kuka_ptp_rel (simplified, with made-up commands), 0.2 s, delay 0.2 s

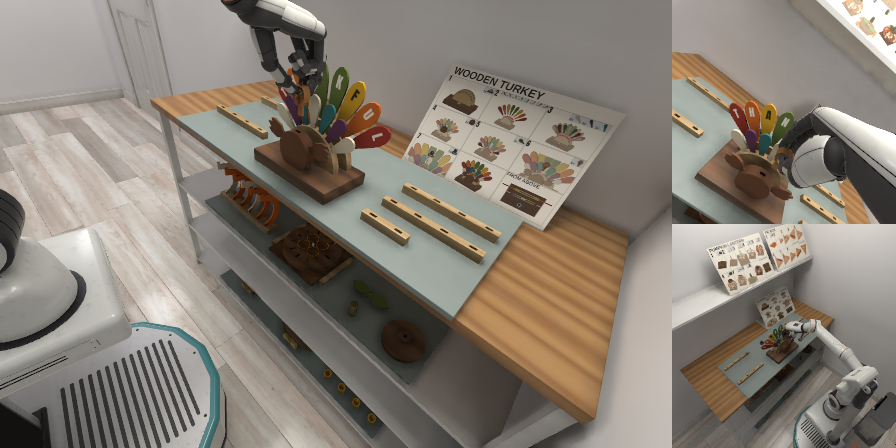R joints 10 -15 109 13 47 -47, 595 -3 1090, 22 4 -98, 95 20 22, 12, tips 24 75 168, 30 110 179, 6 108 178, -14 57 94, -30 56 85. Torso joints 364. Base. Camera 245 -550 1297, 54 54 -65, 78 -62 12

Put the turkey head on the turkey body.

PTP_REL {A1 -0.03, A2 -0.05, A3 0.15, A4 0.06, A5 -0.12, A6 0.01}
GRIP(0.0)
